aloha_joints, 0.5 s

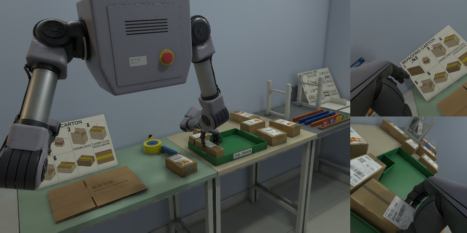R joints -3 17 73 -21 -71 97, 358 -511 904, 0 0 -100, 1 -100 0, 51, tips 15 11 125, 23 76 125, 5 77 125, -13 77 122, -33 70 109. L joints -41 24 137 -4 -41 27, 329 321 1121, 31 0 -95, -95 0 -31, 96, tips 15 12 123, 26 -105 124, 5 -106 125, -16 -106 122, -40 -102 103. Torso joints 698. Base. Camera -806 319 1548, 84 -45 -32, -49 -87 -6
[-0.722, 0.417, 2.393, -0.070, -0.722, 0.465, 1.00, 0.015, 0.012, 0.123, 0.026, -0.105, 0.124, 0.005, -0.106, 0.125, -0.016, -0.106, 0.122, -0.040, -0.102, 0.103, -0.053, 0.295, 1.278, -0.369, -1.247, 1.696, 0.53, 0.015, 0.011, 0.125, 0.023, 0.076, 0.125, 0.005, 0.077, 0.125, -0.013, 0.077, 0.122, -0.033, 0.070, 0.109, 0.698, 0.000, 0.000, 0.000]

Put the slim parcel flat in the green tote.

[-0.722, 0.417, 2.392, -0.069, -0.722, 0.465, 1.00, 0.015, 0.012, 0.123, 0.026, -0.105, 0.124, 0.005, -0.106, 0.125, -0.016, -0.106, 0.122, -0.040, -0.102, 0.103, -0.038, 0.273, 1.196, -0.403, -1.184, 1.728, 0.37, 0.019, 0.056, 0.112, 0.021, 0.049, 0.117, 0.005, 0.065, 0.122, -0.014, 0.071, 0.121, -0.033, 0.070, 0.109, 0.698, 0.000, 0.000, 0.000]
